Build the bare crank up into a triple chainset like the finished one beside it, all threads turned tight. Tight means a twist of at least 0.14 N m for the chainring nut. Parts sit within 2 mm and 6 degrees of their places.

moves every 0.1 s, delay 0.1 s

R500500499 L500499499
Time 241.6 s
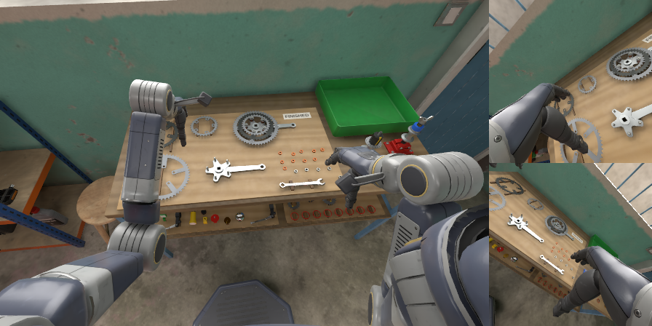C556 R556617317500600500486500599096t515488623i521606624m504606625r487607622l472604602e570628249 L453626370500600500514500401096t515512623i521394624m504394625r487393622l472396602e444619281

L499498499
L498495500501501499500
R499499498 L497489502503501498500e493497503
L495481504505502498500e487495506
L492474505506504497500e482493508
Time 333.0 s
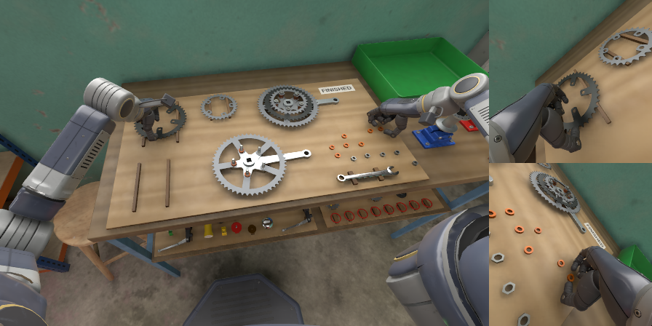C556 R607633372500600500439500579012t517528606i518566607m506543574r490540566l479539560e617574278 L433626369500600500513500401035t515488611i515418612m506456574r490459566l479461560e397599278

Ri500496500
Rt500502500i500496500
Ri500495500
Rt501502500i501495500
Rt501503500i501495500
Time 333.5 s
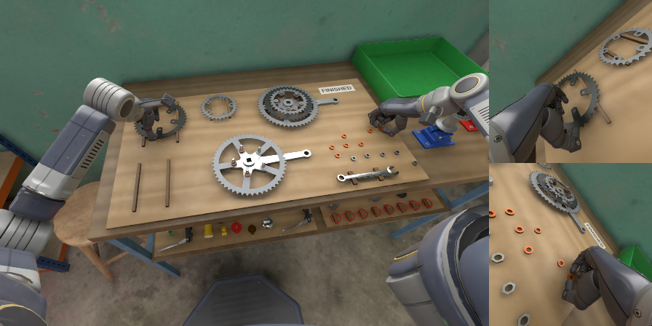C556 R607633372500600500439500579005t517532606i518560608m506543574r490540566l479539560e617574278 L433626369500600500513500401035t515488611i515418612m506456574r490459566l479461560e397599278

Rt500501500i500499500
Rt500501499i500498499m500500499r500500499l500500499
Rt500502498i500498498m500500497r500500497l500500497
R500498499t501503498i501496498l501500497
R499496499t500503499m500500497r500500497
R499492499m500500497r500500497l501501498
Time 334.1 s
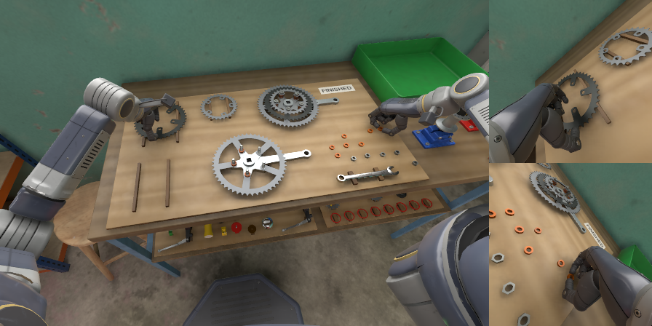C556 R607633372500600500439500579003t518533606i518558608m506544572r490540564l479539557e617574278 L433626369500600500513500401035t515488611i515418612m506456574r490459566l479461560e397599278

R499490498m500500497l500501498
R499486498m500500497r500501498
R497482498500499500500i500497499m500500497r500501498l500501498
R490476497500498500500l500500499
R481473494500497500500m500501500r500501500e504484497
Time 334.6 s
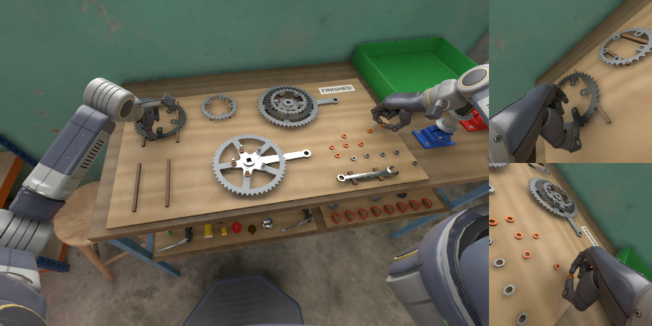C556 R607627372500600500438500579003t517533607i519558608m506544568r490541560l479540555e618571277 L433626369500600500513500401035t515488611i515418612m506456574r490459566l479461560e397599278

R467478490500497500500m500500501l500500501
R453485487500497500500
R447492485500496500500e502494496
R446497485500496500500e501494499
R446500485500496501500e499495505
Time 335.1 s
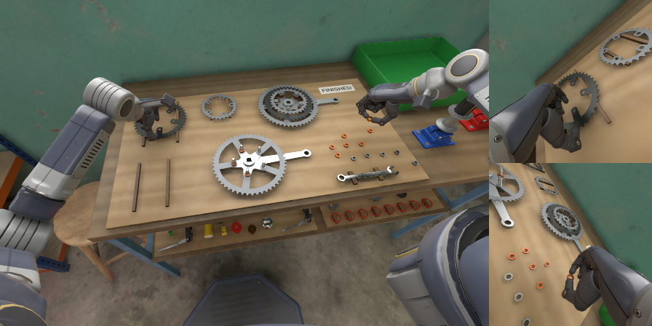C556 R587617367500600500433500575003t517533607i518558608m506544568r490541560l478540555e620565274 L433626369500600500513500401035t515488611i515418612m506456574r490459566l479461560e397599279

R446499485500496501500e498495508
R446499485500496500500e497495511
R446499485500496500500e495493516
R446499485500496500500e493492520
R446499485500496500500e491492523
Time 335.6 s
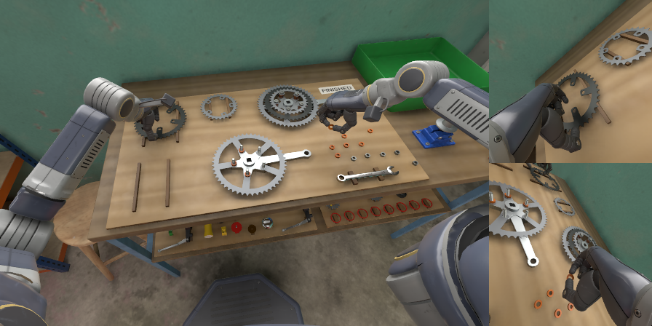C556 R557617360500600500428500569003t517533607i518558608m506544568r490541560l478540555e619562278 L433626369500600500513500401035t515488611i515418612m506456574r490459566l479461560e397599279

R446500485500496501500e488494526
R446499485500496501500e486492529
R446500485500496500500
R448500486500496500500
R457499488
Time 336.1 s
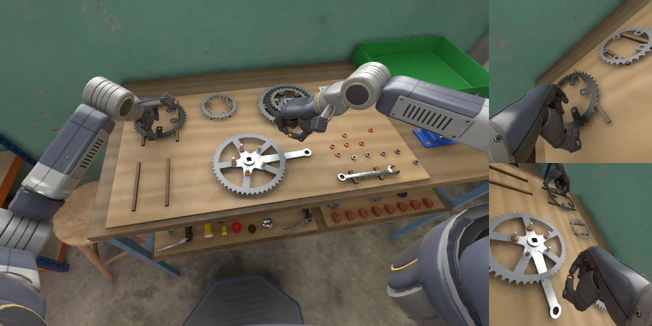C556 R527616352500600500423501564003t517533607i518558608m506544568r490541560l478540555e612556293 L433625369500600500513500401035t515488611i515418612m506456574r490459566l479461560e397599279

R467501490500498501500e483498522
R480503493
R490504496500499500500
R496502498
hold
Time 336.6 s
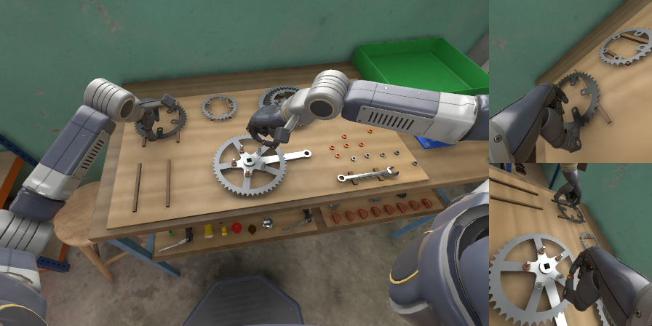C556 R512619348500600500420500561003t517533607i518558608m506544568r490541560l478540555e605557303 L433626369500600500513500401035t515488611i515418612m506456574r490459566l479461560e397599278

hold
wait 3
R501500499
hold
hold
hold
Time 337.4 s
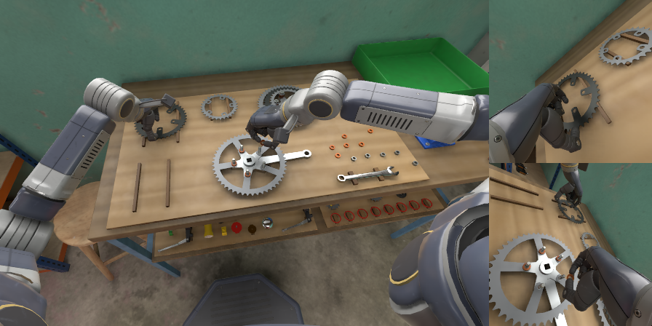C556 R512619348500600500420500561003t517533607i518558608m506544568r490541560l478540555e604557303 L433626369500600500513500401035t515488611i515418612m506456574r490459566l479461560e397599278

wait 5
R499501499496500504500
R498503499490500507500
R498503500488500508500
R498503500488500509500
R498503499489500509500
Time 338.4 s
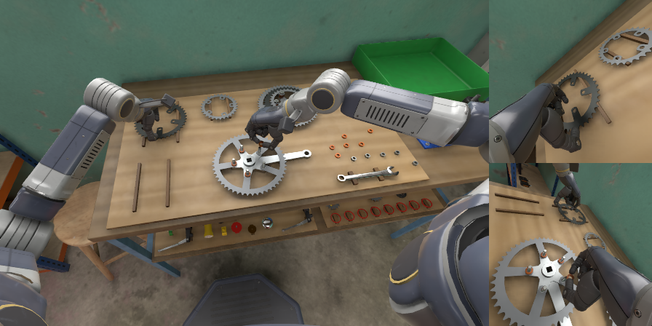C556 R510620348490598486420501560003t517533607i518558608m506544568r490541560l478540555e605562302 L433626369500600500513500401035t515488611i515418612m506456574r490459566l479461560e397599278

R498503498489500508500
R499504499493500505500
R499504499
R500503499
R500502499
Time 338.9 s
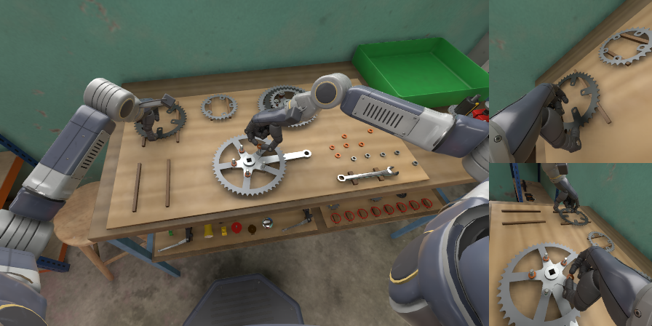C556 R509622347480594473420500560003t517533607i518558608m506544568r490541560l478540555e604571301 L433626369500600500513500401035t515488611i515418612m506456574r490459566l479461560e397599278

R500502499e499497502
R500503499e499498502
R500504499
R500506499
R500507499
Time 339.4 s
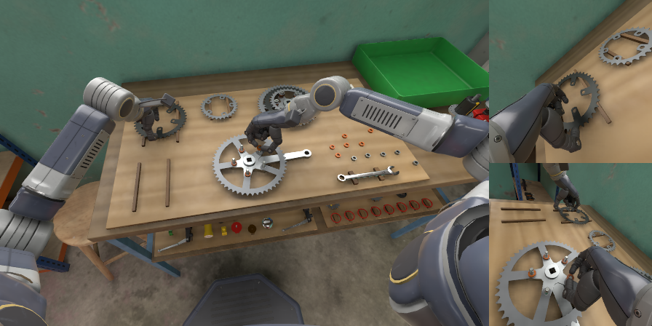C556 R509624347480594473420500560003t517533607i518558608m506544568r490541560l478540555e604570301 L433626369500600500513500401035t515488611i515418612m506456574r490459566l479461560e397599278

R500507499
R500506499
R500505499
R500503499
R500502499
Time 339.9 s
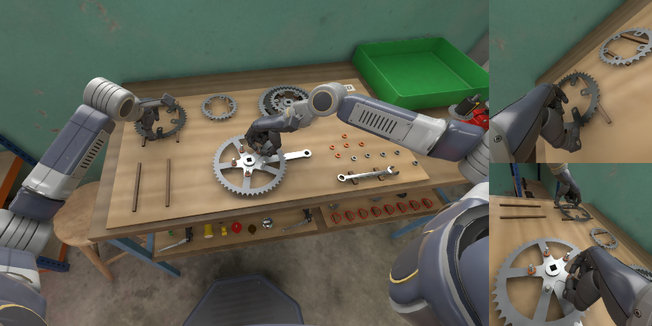C556 R509628347480594473420500560003t517533607i518558608m506544568r490541560l478540555e604573301 L433626369500600500513500401035t515488611i515418612m506456574r490459566l479461560e397599278

hold
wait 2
Rt500501499i500498499
Rt499500500i500499500
Rt500498500i500502500
R500499499t500497501i500503500
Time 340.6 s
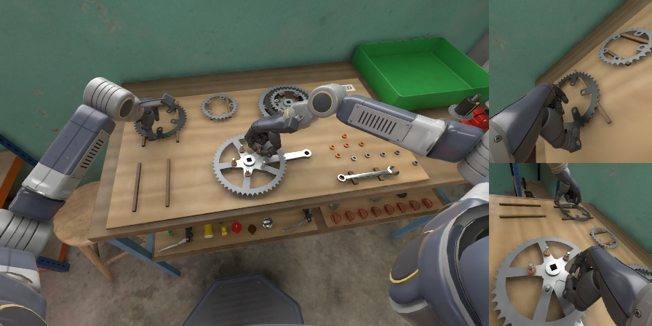C556 R509628347480594473420500560003t517533607i518558608m506544568r490541560l478540555e604573301 L433626369500600500513500401035t515488611i515418612m506456574r490459566l479461560e397599278

Rt500495500i499507500m500500501r500500501
Rt500494501i499508500m500500503r500500502l500500502
Rt500496499m500500505r500498503
Rr500498503
Rm500500503r500499503l500500502
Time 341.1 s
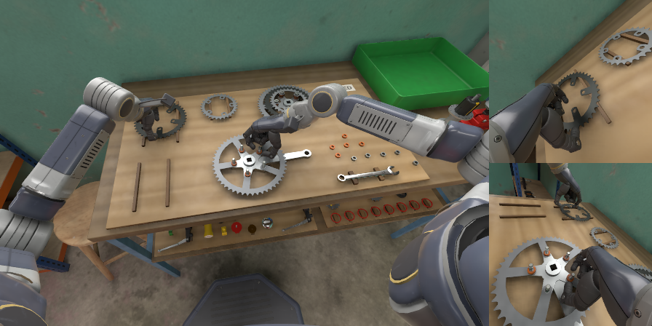C556 R509628347480594473420500560014t517526607i517567608m506543572r490540563l478540557e604573301 L433626369500600500513500401035t515488611i515418612m506456574r490459566l479461560e397599278

Rm500500502
R500499499
R500498499r500500501l501499502
R500496499i500500499
R500493499l501499501
R500488499
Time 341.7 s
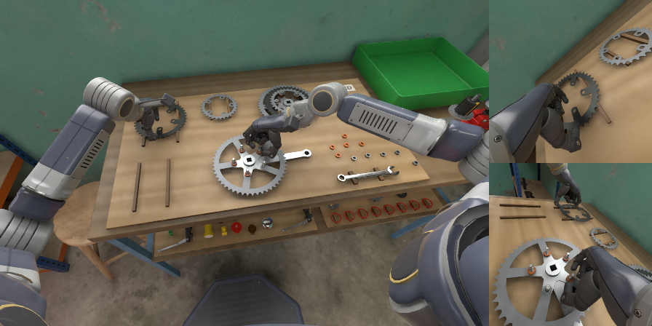C556 R509627347480594473420501560014t517526606i517567608m506543574r490540566l479539560e604573301 L433626369500600500513500401035t515488611i515418612m506456574r490459566l479461560e397599278

R500483499
R507482500501500499500e504487499
R519483501503500498500
R531487503505500497500
R541492504505500496500
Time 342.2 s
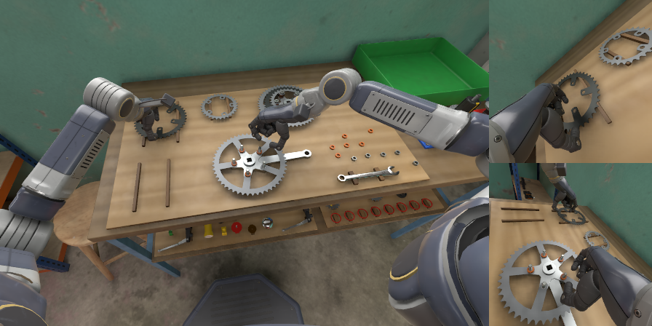C556 R515619348482596477420500560014t517526606i517568607m506543574r490540566l479539559e607568299 L433626369500600500513500401035t515488611i515418612m506456574r490459566l479461560e397599278

R546496505506500495500e517495476
R548499506506500495500e516495475
R547500506506500496500e513499476
R547499506506500496500e512502475
R547500505506500496500e510503476
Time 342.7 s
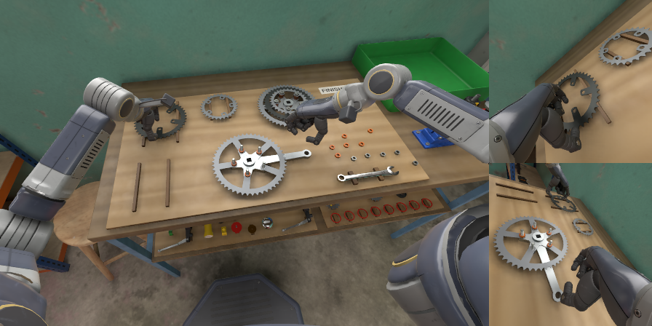C556 R541618352490599488421500561014t517526606i517568607m506543574r490540566l479539559e616566285 L433626369500600500513500401035t515488611i515418612m506456574r490459566l479461560e397599278

R546502505505500495500e508503479
R541507504505500495500e505503484
R533514503505500496500e503508486
R523517502504500497500e501511490
R512517501503500498500e500509495
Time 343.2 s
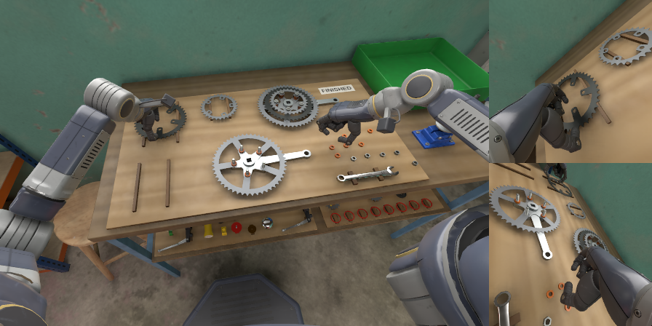C556 R563623355498600497421500561014t517526606i517568607m506543574r490540566l479539559e620569273 L433626369500600500513500401035t515488611i515418612m506456574r490459566l479461560e397599279

R504513500502500498500
R500508499
R499503499
R500501499
hold
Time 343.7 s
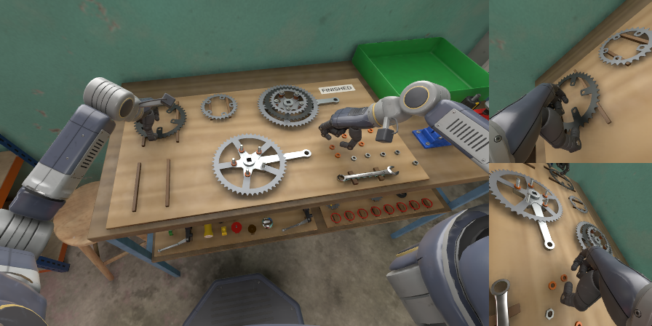C556 R565628355500600500421500561014t517526606i517568607m506543574r490540566l479539559e620572271 L433626369500600500513500401035t515488611i515418612m506456574r490459566l479461560e397599279

hold
R499499499
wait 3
R498504497
R496509496501499500500
R497510497
R499508499
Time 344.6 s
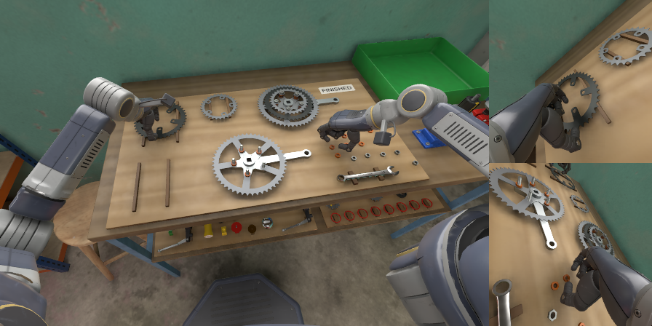C556 R565630354500600500420500560014t517526606i517568607m506543574r490540566l479539559e619573271 L433626369500600500513500401035t515488611i515418612m506456574r490459566l479461560e397599279

R500506499
R500504499
R500502499
hold
hold
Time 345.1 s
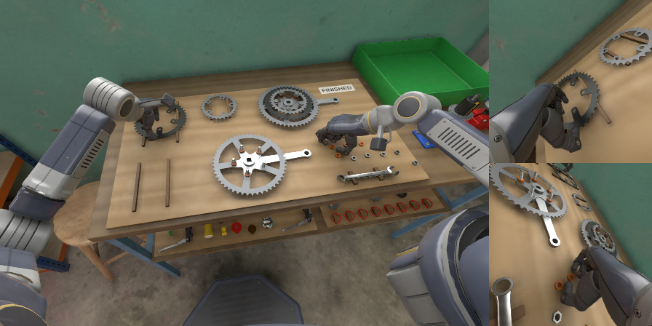C556 R565633354500600500420500560014t517526606i517567607m506543574r490540566l479539559e619575271 L433626369500600500513500401035t515488611i515418612m506456574r490459566l479461560e397599279

Rt500504500i500496500
Rt500505500
Ri500496500
Ri500496500
Ri500496500
Rt500501500i500496500
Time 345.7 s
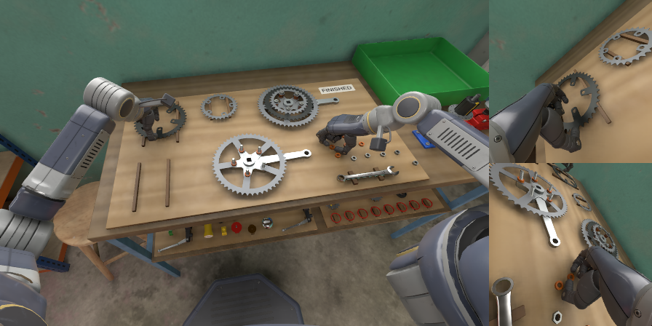C556 R565633354500600500420500560007t517531606i518563607m506543574r490540566l479539559e619575271 L433626369500600500513500401035t515488611i515418612m506456574r490459566l479461560e397599279

Rt500502500i500495500
Rt500503500
Rt500504500i500495500
Rt500500499i500499499
Rt501502498i501497498m500500498r500501498l500500498
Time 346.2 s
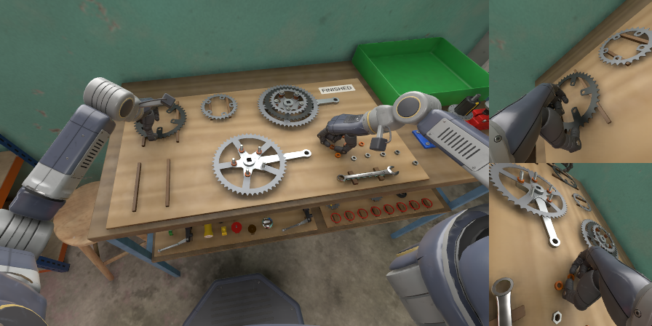C556 R565633354500600500420500560004t517533607i518559609m506543574r490540566l479539559e619575271 L433626369500600500513500401035t515488611i515418612m506456574r490459566l479461560e397599279

Rm500500497r500500497
Rt501504499i501497499m500500497l500500497
R499498499t500503499m500500497r500500497
R499496499m500500497r500500497l500500498
R499493499i500496498m500500497l500501498
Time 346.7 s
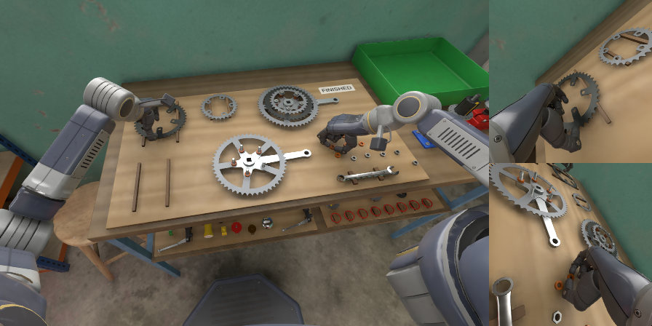C556 R564633354500600500420500560004t518533607i519559608m507544570r490540562l479539556e619575271 L433626369500600500513500401035t515488611i515418612m506456574r490459566l479461560e397599279

R500491499500501500500
R499488499500502500500m500501498r500501498l500501498
R498484498500503500500e502487502
R494478496500505500500
R486474494500507500500
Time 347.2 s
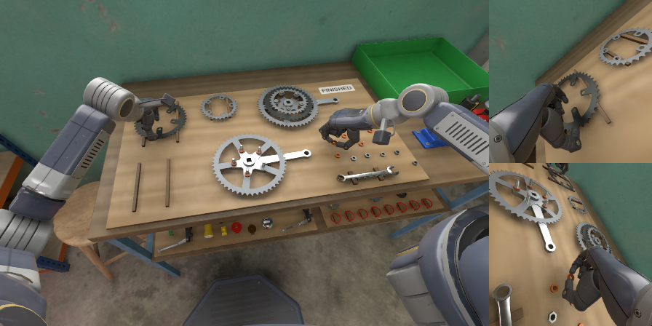C556 R564627354500600500422500563004t518533607i518559608m507544567r490541559l478540554e620572270 L433626369500600500513500401035t515488611i515418612m506456574r490459566l479461560e397599279

R474477489500510500500
R462483484500511500500e500477509
R455490482500512500500
R453496481500512500500
R453499481500512501500
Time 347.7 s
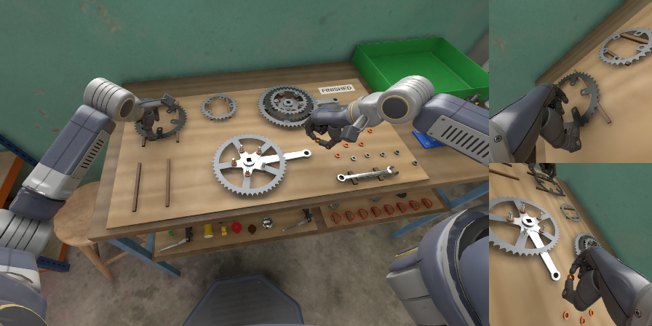C556 R546617347500600500436500577004t518533607i518559608m507545567r491541559l478540554e621560274 L433626369500600500513500401035t515488611i515418612m506456574r490459566l479461560e397599279

R454500481500513501500
R454500481500513500500
R455500482500512500500e473510546
R462500485500510501500e473509540
R472501488500508501500e475507531
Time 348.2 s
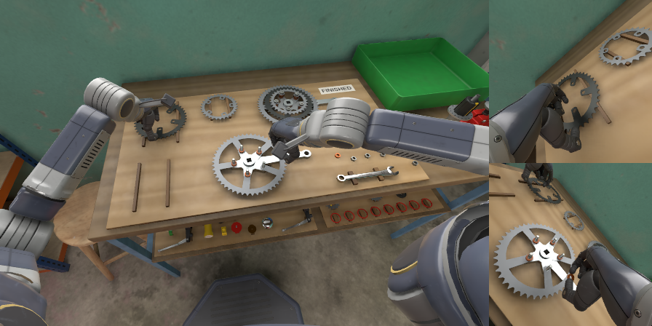C556 R521618338500600500454500589004t518533607i518559608m507545567r491541559l478540554e612562293 L433626369500600500513500401035t515488611i515418612m506456574r490459566l479461560e397599279

R483502492500506500500
R491503495500503500500
R497502497
hold
R500500499
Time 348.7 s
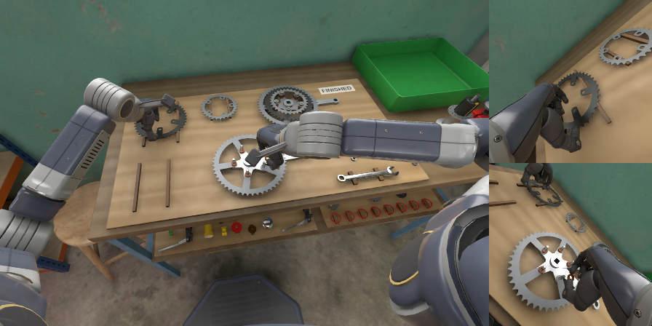C556 R514619335500600500461500592004t518533607i518559608m507545567r491541559l478540554e604565303 L433626369500600500513500401035t515488611i515418612m506456574r490459566l479461560e397599278

hold
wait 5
R498503499
R495506500
R495506500
R497504499
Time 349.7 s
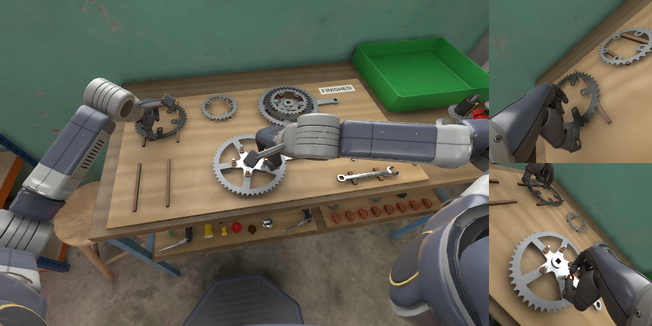C556 R513621335500600500461500592004t518533607i518559608m507545567r491541559l478540554e603566304 L433626369500600500513500401035t515488611i515418612m506456574r490459566l479461560e397599278

R499503499
R500503499
R500503499
R500503499
R500502499
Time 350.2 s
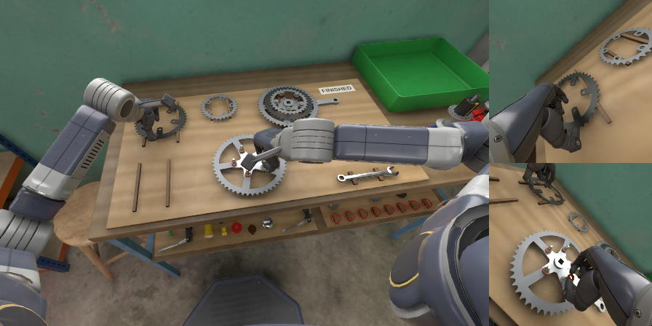C556 R512623335500600500461500592004t518533607i518559608m507545567r491541559l478540554e602568305 L433626369500600500513500401035t515488611i515418612m506456574r490459566l479461560e397599278

R500502499
R500504499
R500506499
R500507499
R500507499
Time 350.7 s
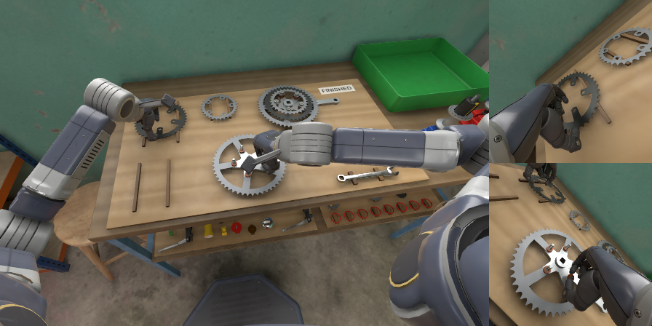C556 R512625335500600500461500592004t518533607i518559608m507545567r491541559l478540554e602569304 L433626369500600500513500401035t515488611i515418612m506456574r490459566l479461560e397599278

R500506499
R500505499
R500504499
R500502499
R500501499500501500500
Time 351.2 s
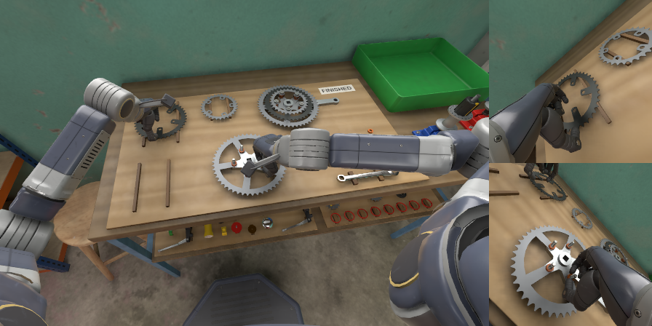C556 R512629335500600500461500592004t518533607i518559608m507545567r491541559l478540554e602572304 L433626369500600500513500401035t515488611i515418612m506456574r490459566l479461560e397599278

R500500499
Re499497502
hold
hold
Rt499502499i500497499r500501500
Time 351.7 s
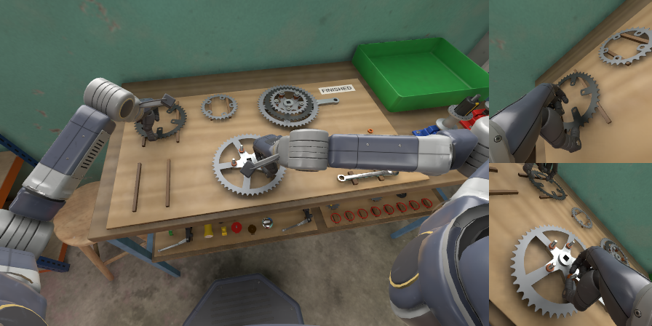C556 R512629335500600500462500592004t518533607i518559608m507545567r491541559l478540554e601571304 L433626369500600500513500401035t515488611i515418612m506456574r490459566l479461560e397599278

Rt500501500i500499500
Rt500499500i500501500r500499500
Rt501497500i500502500r500499500
Rt500496500i499504500
Rt500494500i499508500m500499502r500500502l500500502
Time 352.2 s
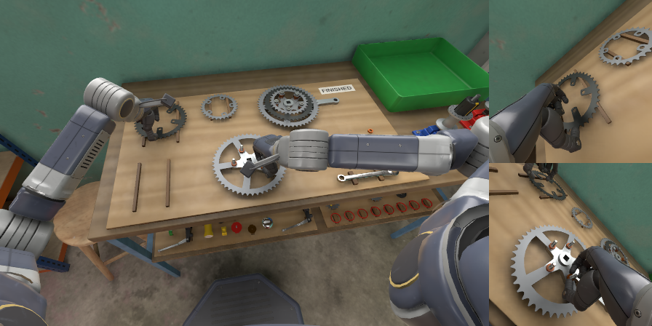C556 R512629335500600500461500592005t518532607i518560608m507545567r491540559l478540554e601571304 L433626369500600500513500401035t515488611i515418612m506456574r490459566l479461560e397599278

Rm500499505r500499503
Rr500500502
Rm500500505r500500502l500500502
Rr500500502
R500499499
R500499499m500500503r499500502l500500502
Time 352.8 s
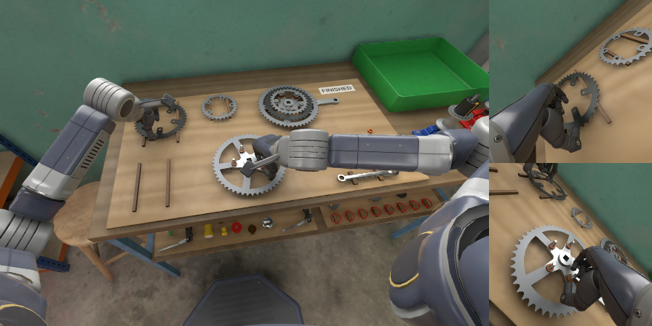C556 R512629335500600500462500592015t518526607i517567608m507543573r491540563l478540557e601571304 L433626369500600500513500401035t515488611i515418612m506456574r490459566l479461560e397599279

R500498499r499500503l501499503
R500494499m499500502r500500502
R500490499l500499501
R500484499m500500499l500499500
R503481500
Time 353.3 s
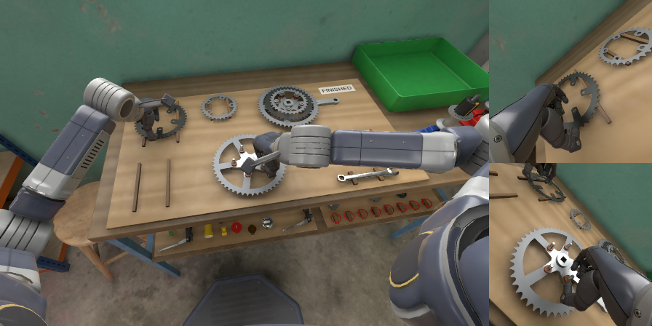C556 R512625335500600500462500592015t518526607i517568608m506543575r490540566l479539559e602570304 L433626369500600500513500401035t515488611i515418612m506456574r490459566l479461560e397599278

R516481503e514484488
R531485505e526483473
R543491507e533485459
R551496509
R554499510
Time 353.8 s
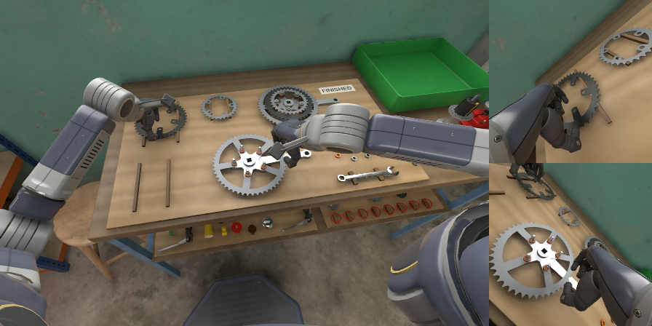C556 R527618338500600500461500592015t518526607i517568608m506543574r490540566l479539559e611562293 L433626369500600500513500401035t515488611i515418612m506456574r490459566l479461560e397599278

R553500511
R553500511e515488456
R553499510e511487461
R553499510e507492466 Le500498500
R552501510e504498472 Le499499500
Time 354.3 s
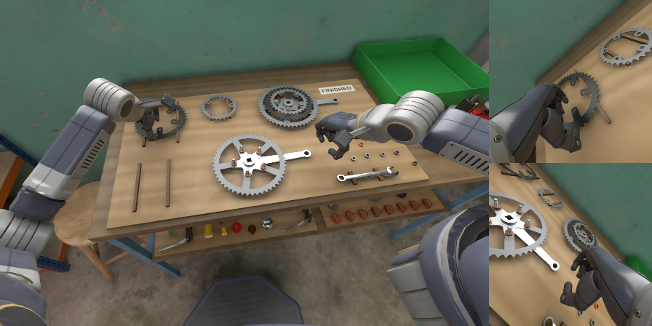C556 R557618344499600500462500592015t518526607i517568608m506543574r490540566l479539559e622557267 L433627369500600500513500401035t515488611i515418612m506456574r490459566l479461560e397600279

R546505508e503504479
R537508507e501508487
R525511504
R514513502
R505510500
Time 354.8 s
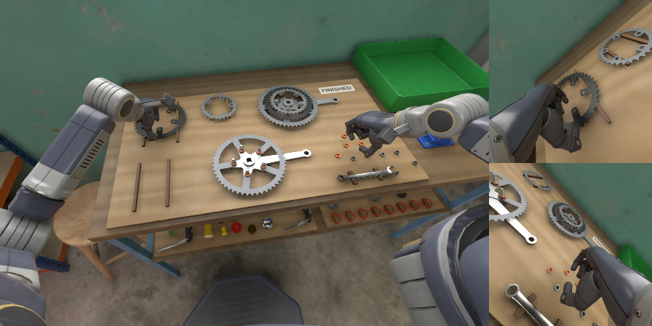C556 R577622348499600500462500592015t518526607i517568608m506543574r490540566l479539559e623559255 L433626369500600500513500401035t515488611i515418612m506456574r490459566l479461560e397599279

R501506500
hold
hold
R500500499
hold
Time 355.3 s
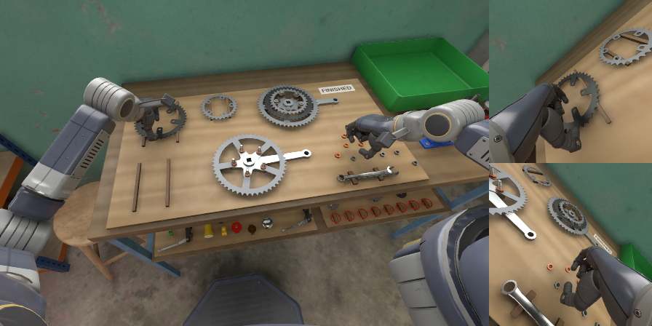C556 R578625348500600500461500592015t518526607i517568608m506543574r490540566l479539559e623561255 L433626369500600500513500401035t515488611i515418612m506456574r490459566l479461560e397599279

hold
hold
L499505498
L499510498
L500511498500501501500
L500510499
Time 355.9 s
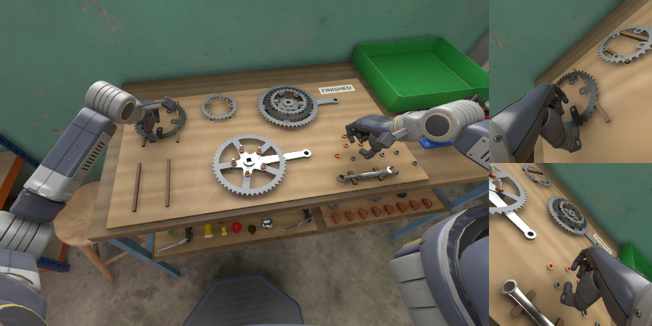C556 R578625348500600500461500592015t518526607i517568608m506543574r490540566l479539559e623561255 L433628369500600500513500401035t515488611i515418612m506456574r490459566l479461560e397600278

L500508499
R499499499 L499505499
L499503499
hold
hold
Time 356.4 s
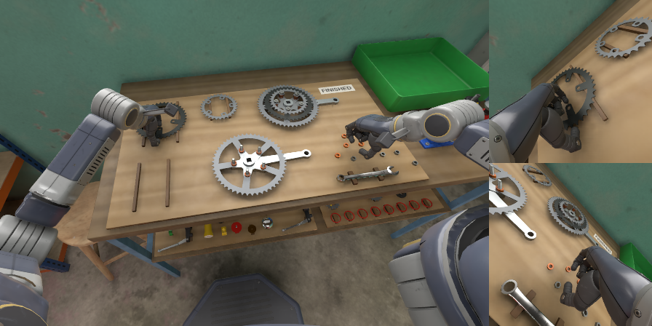C556 R578625348500600500461500592015t518526607i517568608m506543574r490540566l479539559e623561255 L433632369499600500512500401035t515488611i515419612m506456574r490459566l479461560e398602277

Lt501495495i501505495
hold
Lt501496496
Lt500502500i501503499
Lt500499500i500501500
Lt500494499i500505499m500500498r500500499l500500499
Lt501489497i501509497m501500497r500500497l500500497
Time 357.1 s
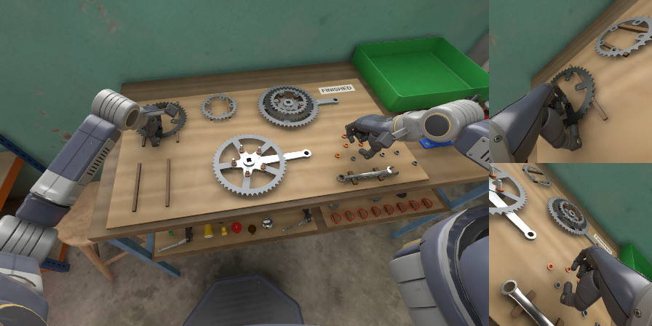C556 R578625348500600500461500592015t518526607i517568608m506543574r490540566l479539559e623561255 L433633369499600500512500401029t516484607i517424607m506456574r490459566l479461560e398602277

Lt501487497i502512496l501500497
Lm500500497r500500497
L499500499t501491498i501508498m500500497r500500497l501499498
L500498499t501494499i501505499m500500497l500500498
L500496499t500497500i500503500m500500497r500500497l500500498
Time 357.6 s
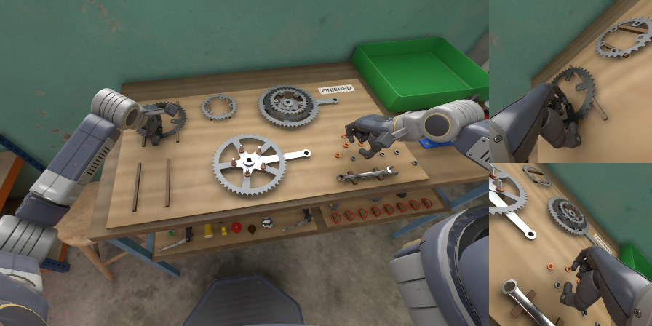C556 R578625348500600500461500592015t518526607i517568608m506543574r490540566l479539559e623561256 L433632369499600500512500401024t516480606i517426607m506456570r490460562l479461556e398602277

L499493499r499499499l500500499
L499490499
L500488499m500500501r500499501l500500501
L501485499
L504483497501501500500
